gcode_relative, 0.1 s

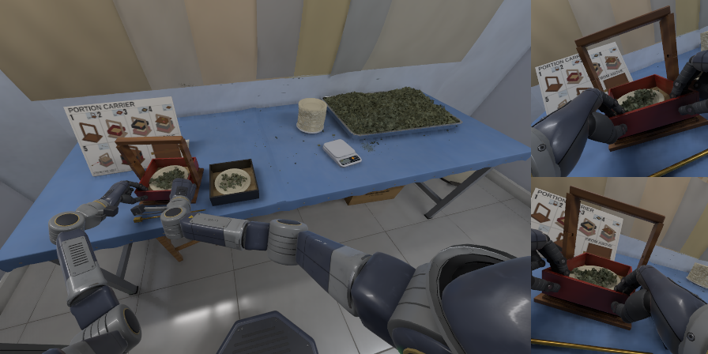R 615 218 818, 51 30 -80, 86 -24 46, 2, tips 15 34 124, 24 53 125, 4 51 124, -10 43 56, -22 42 50. L 633 342 818, 41 -42 -81, -89 3 -46, 2, tips 14 -36 124, 24 -54 125, 3 -53 125, -10 -43 56, -22 -42 51. Base. Head -12 47. Camera 112 -14 1383, 67 -14 -73, -21 -98 0

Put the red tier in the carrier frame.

T1 G91 G1 X-0.3 Y0.1 Z-2.8 A0.0 B0.0 C0.0 S0.0
T2 G91 G1 X-0.2 Y0.1 Z-2.4 A0.0 B0.0 C0.0 S0.0
